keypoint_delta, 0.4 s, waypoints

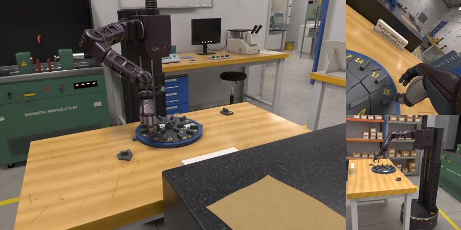R -95 424 944, 2 100 -1, 17 -2 -99, 25, tips 13 21 105, 20 58 106, 5 58 105, -8 34 56, -18 33 50. Base. Camera 497, -1 36 93, 100 3 0

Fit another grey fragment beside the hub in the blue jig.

R403514401488499505497500497t500500500i500500500m500500500r500500500l500500499 B500500500
